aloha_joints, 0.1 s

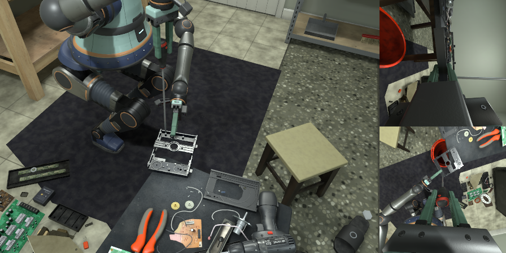R joints 141 51 -113 84 119 -111 -125, 414 -325 373, 1 -1 -100, -39 -92 1, 30. L joints 58 -16 -110 48 81 18 81, 442 -317 13, 32 -94 -16, 3 -16 99, 20. Torso joints 10. Camera 766 -1006 865, -24 64 -73, 92 39 4
[1.017, -0.281, -1.928, 0.841, 1.416, 0.319, 1.412, 0.25, 2.467, 0.888, -1.968, 1.472, 2.069, -1.941, -2.175, 0.37, 0.010]

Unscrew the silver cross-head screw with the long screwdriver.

[1.019, -0.278, -1.928, 0.846, 1.415, 0.323, 1.416, 0.01, 2.444, 0.904, -1.932, 1.477, 2.053, -1.951, -2.641, 0.25, 0.010]
